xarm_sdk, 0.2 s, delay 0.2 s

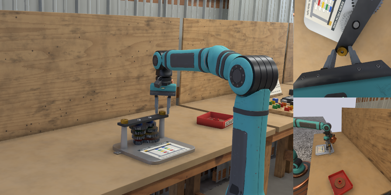R 577 -202 138, 0 0 -100, 80 60 0, 39. Camera -459 1051 525, 66 -73 -20, -74 -67 3
arm.set_servo_cartesian([577.2, -202.0, 138.3, -179.8, -0.1, 126.6])
arm.set_gripper_position(298)

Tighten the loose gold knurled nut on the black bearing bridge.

arm.set_servo_cartesian([577.6, -202.5, 138.9, -180.1, 0.1, 181.3])
